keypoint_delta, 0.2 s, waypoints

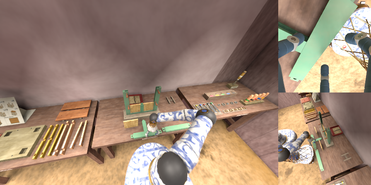R 113 880 388, -1 100 0, 18 1 -98, 80, tips 0 -48 147, 41 24 146, -41 24 146. Base. Head -10 43. Camera 944, 0 68 73, 100 0 0

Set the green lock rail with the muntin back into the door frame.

R500511498500500507501501498t500500500i500500500m500500500 B500500500
